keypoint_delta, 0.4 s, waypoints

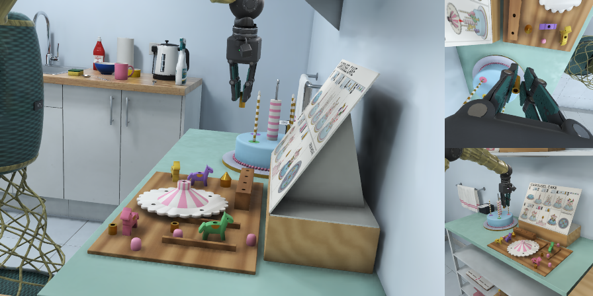R 63 159 1209, 4 99 14, -96 0 27, 15. Base. Camera 1244, 2 25 97, 100 -8 0

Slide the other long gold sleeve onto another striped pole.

R539467617496499490533499496 B500500500
